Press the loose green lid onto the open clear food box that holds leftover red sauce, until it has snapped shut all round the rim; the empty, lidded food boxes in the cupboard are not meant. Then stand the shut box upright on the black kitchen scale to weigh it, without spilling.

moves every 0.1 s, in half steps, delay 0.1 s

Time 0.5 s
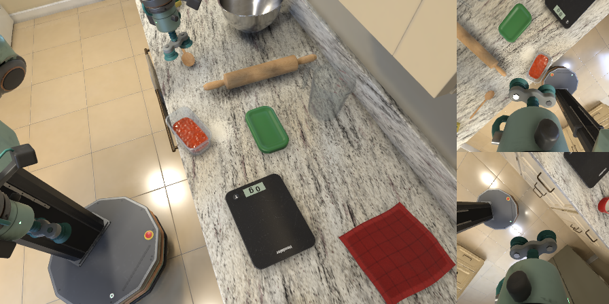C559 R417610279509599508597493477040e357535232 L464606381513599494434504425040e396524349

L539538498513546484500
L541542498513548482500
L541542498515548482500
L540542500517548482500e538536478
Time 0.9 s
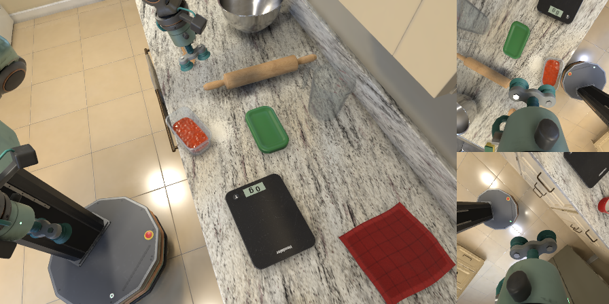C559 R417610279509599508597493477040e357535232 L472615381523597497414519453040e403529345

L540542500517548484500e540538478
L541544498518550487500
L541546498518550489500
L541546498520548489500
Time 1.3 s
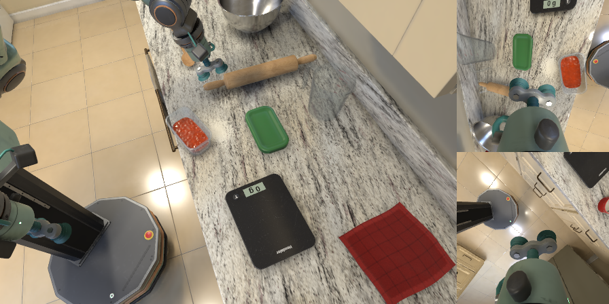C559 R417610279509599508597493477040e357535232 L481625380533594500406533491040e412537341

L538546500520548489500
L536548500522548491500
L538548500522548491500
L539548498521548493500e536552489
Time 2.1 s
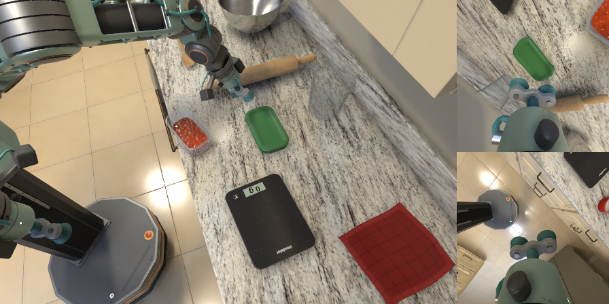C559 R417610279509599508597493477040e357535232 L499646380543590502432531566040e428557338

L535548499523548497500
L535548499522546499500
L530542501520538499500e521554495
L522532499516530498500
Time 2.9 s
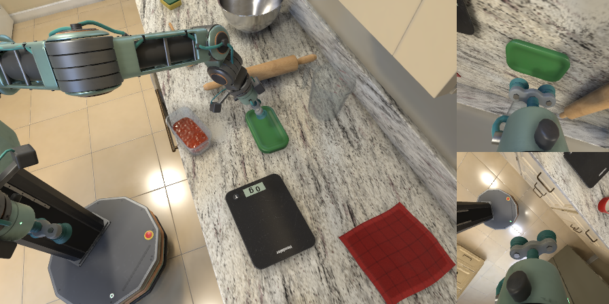C559 R417610279509599508597493477040e357535232 L509660380545589503471512595040e436575338

L500502500
L506514501497500506500
L512528502496500514500
L518546503493502521500
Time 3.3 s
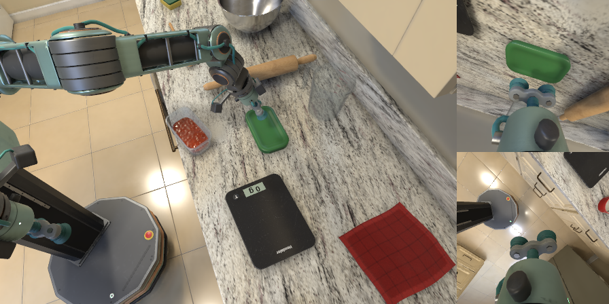C559 R417610279509599508597493477040e357535232 L510662380542591501470512595040e437576339

L520558503492502525500
L520562501492502527500
L516558498490502525500
L512550500493502519500
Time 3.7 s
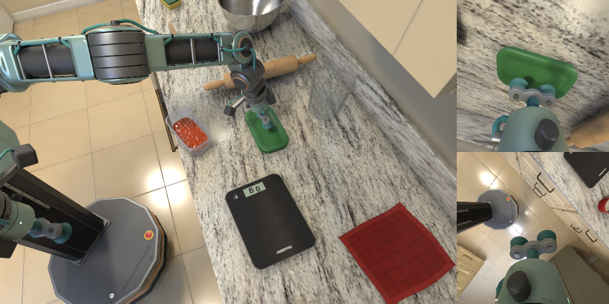C559 R417610279509599508597493477040e357535232 L514675380524597496469512594040e444585352

L506540499496500514460
L504530499497500506500
L503522496
L500512498
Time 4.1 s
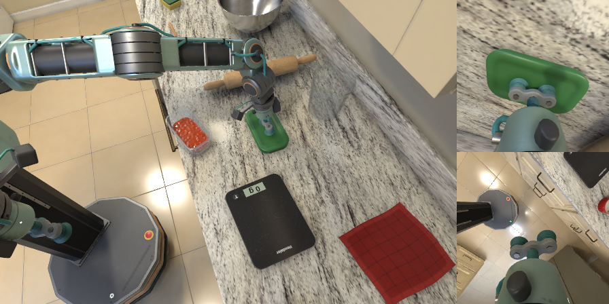C559 R417610280509599508597493477040e357535232 L516683380516598492469512594000e447594364

hold
hold
hold
L502490500
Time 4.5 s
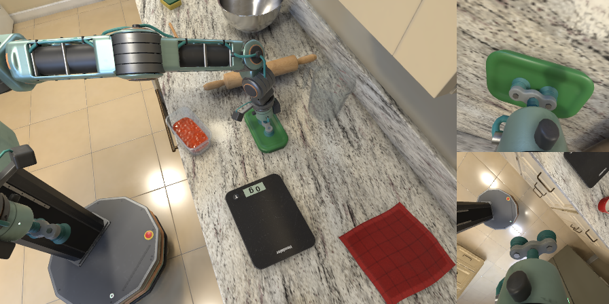C559 R417610279509599508597493477040e357535232 L516684379515598492469513594000e447595364

L500470500
L492446499
L478430499498498500500e487442468
L458426496498492498500
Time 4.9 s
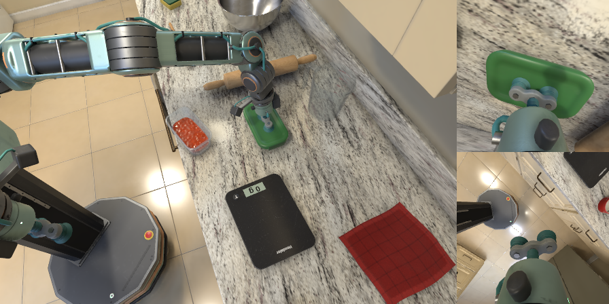C559 R417610279509599508597493477040e357535232 L515676379516598493469512594000e446590362

L438432494499488496500
L422446494499486496500
L410462494498484498500
L404478493498484498500
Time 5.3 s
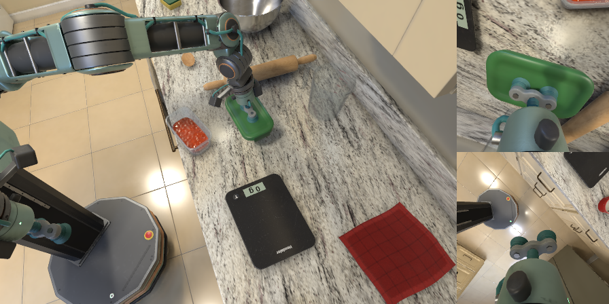C559 R417610279509599508597493477040e357535232 L500662378519598494460514591000e440574348

L402490493498486498500e462472433
L400496495499486496500e463480440
L402500493499486496500
L404502493498486498500
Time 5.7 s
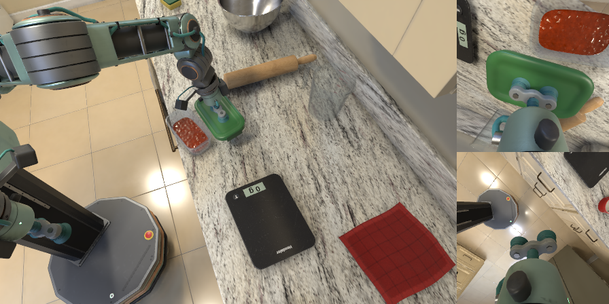C559 R417610279509599508597493477040e357535232 L479660377523597495451516586000e431567334

L410504494498486498500
L424504496498488498500
L438506496498490498500
L454506497
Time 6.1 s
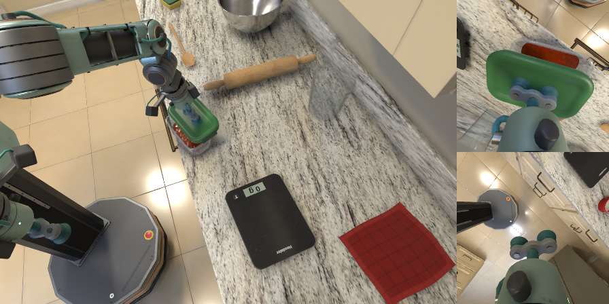C559 R417610279509599508597493477040e357536232 L460660375525597497443517581000e425563327

L468506497e496504489
L484504498
hold
L500502502498498498500
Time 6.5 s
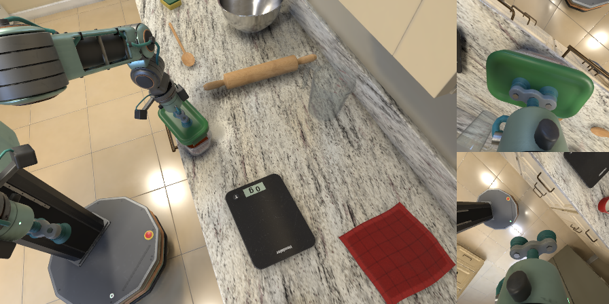C559 R417610279509599508597493477040e357535232 L455661375525597497442517580000e423563324

hold
hold
L502518500498502498500
L504534499496502497500
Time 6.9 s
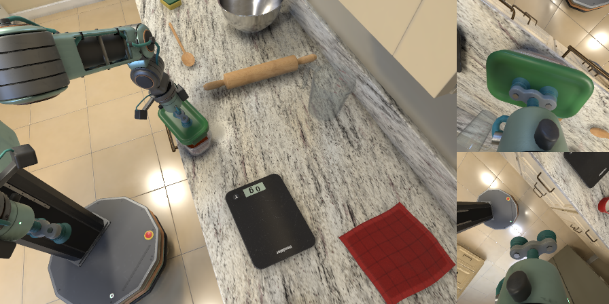C559 R417610279509599508597493477040e357535232 L455662375526597497442518579000e423563324

L504532499496502497500
L502520500
L504508501
L506502499
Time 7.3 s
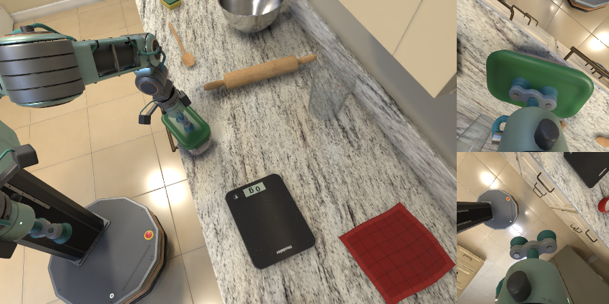C559 R417610279509599508597493477040e357535232 L455668375526596495443519580000e427567326

L508500499
L510502500498500502500
L510504500497500508500
L510508500498502510500
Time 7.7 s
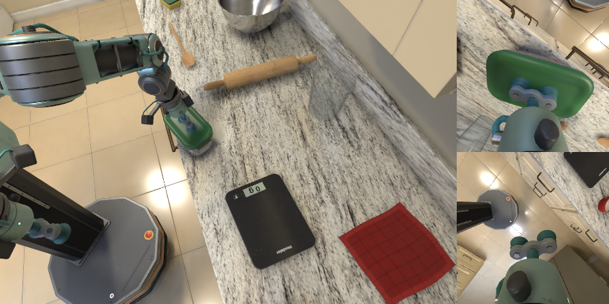C559 R417610279509599508597493477040e357535232 L457668375524597495442519579000e427567327

L508510499496502512500
L506510499496500512500
L506508501
L504506501498500502500
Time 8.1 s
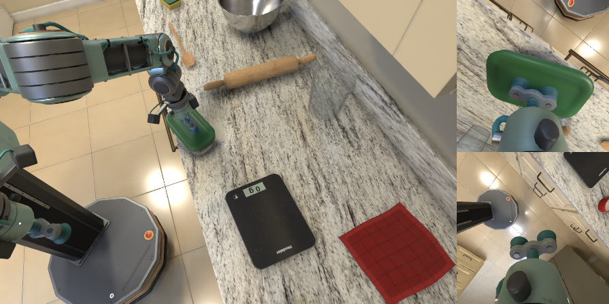C559 R417610279509599508597493477040e357535232 L459670374515599493441515580000e429569329

hold
L500502502
L500500502500500498500
hold
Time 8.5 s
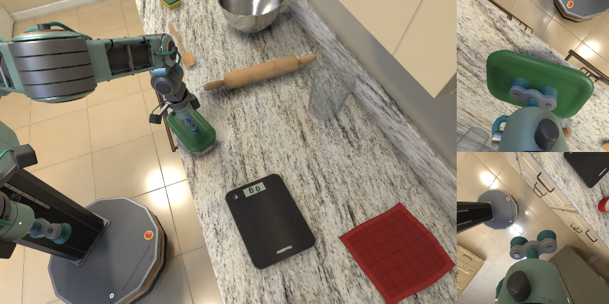C559 R417610279509599508597493477040e357535232 L459671374515599493441515579000e430569330

L500500500
L500506500
L500512500
L502514500
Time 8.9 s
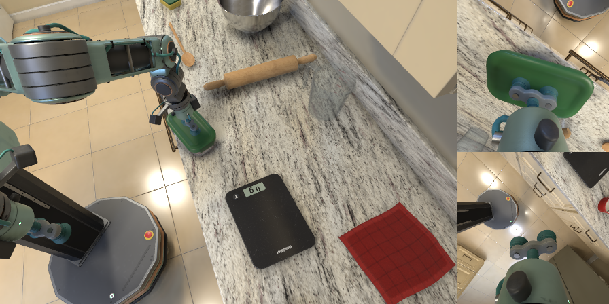C559 R417610279509599508597493477040e357535232 L459671374515599493441515580000e430569329

L502520500
L502524500
L502528500
L500530500
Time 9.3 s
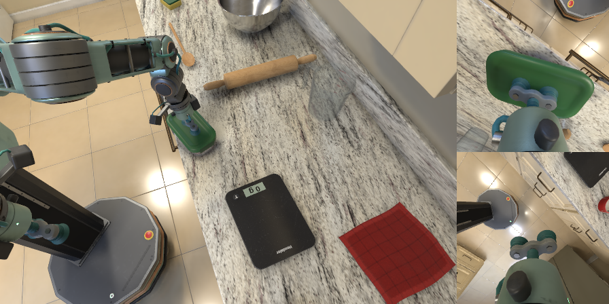C559 R417610279510599508597492477040e357535232 L459672374515599493441515579000e431570330

L500530500
L500532500
L500534500
hold
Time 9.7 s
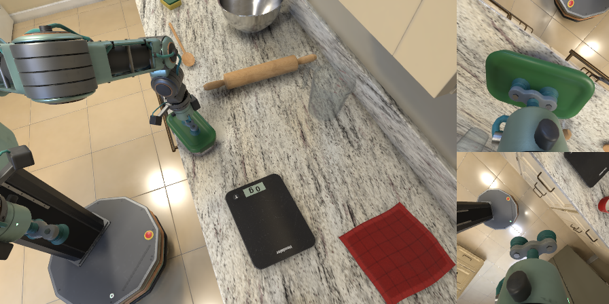C559 R416610279510599508597492477040e357535232 L459672374515599493441515580000e431570330

hold
hold
hold
L500512500
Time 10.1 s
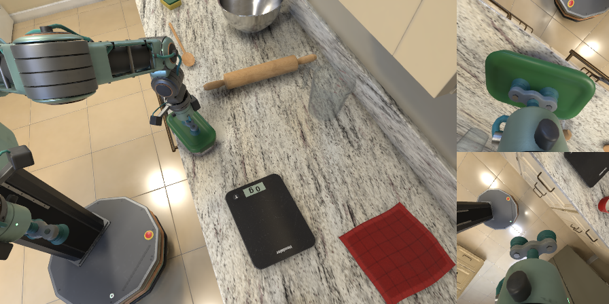C559 R416610279510599508597492477040e357536232 L459672374515599493441515580000e431570330

L500490500
L505462495
L513436482
L527438458
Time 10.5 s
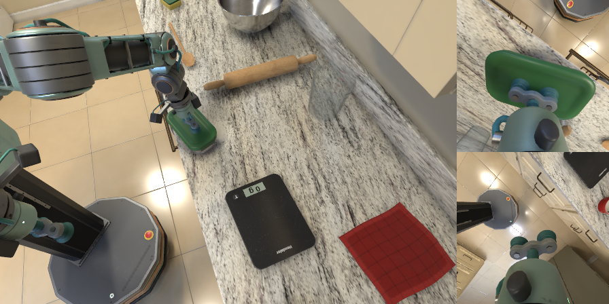C559 R418610280509599508597493477040e357536232 L460668374514599493441514579000e429567329

L546454436e469484467
L560476424e475488476
L565494421e484474500
L565498419e493478509
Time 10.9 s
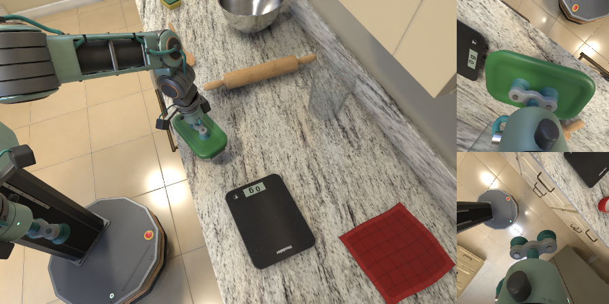C559 R417610279509599508597493477040e357535232 L470659359514599494441514580000e422562324

L563496421e500498500
L561496418
L562498416
L564502417
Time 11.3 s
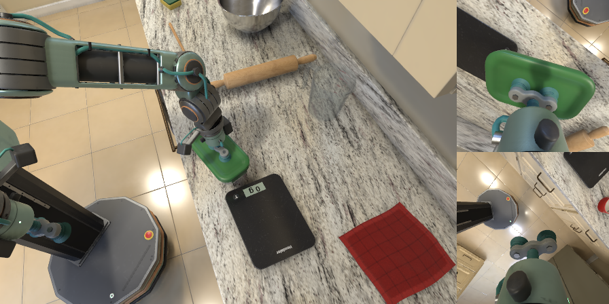C559 R417610280510599508597492477040e357535232 L484659341514599493441514579000e422561324

L563502419
L563500421
L563498421
L558500424
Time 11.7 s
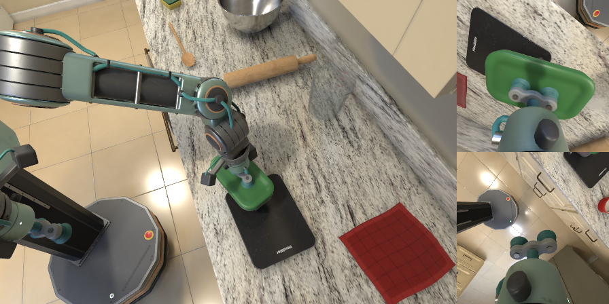C559 R417610279509599508597493477040e357535232 L498659323514599493441514579000e426566325

L555502430
L550504437
L543510446
L535516457
